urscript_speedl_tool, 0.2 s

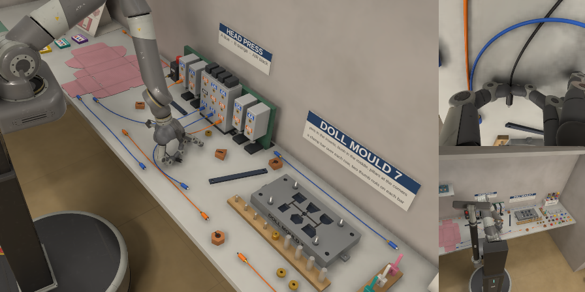R -97 1104 1173, 21 97 -6, 61 -8 79, 0, tips 0 -14 156, 30 116 164, 0 7 158, -30 115 165. Base. Camera 1107, 4 66 75, 100 -6 0

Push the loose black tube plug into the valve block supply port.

speedl(in_tool([0.000, 0.000, 0.000, 0.00, 0.00, 0.00]), a=5)
rq_move(255)
set_thumb([0.000, -0.021, 0.022])
set_index([0.000, -0.021, 0.013])
set_middle([0.000, 0.027, 0.034])
set_ring([0.000, -0.029, 0.017])
set_base([0.000, 0.000, 0.00])
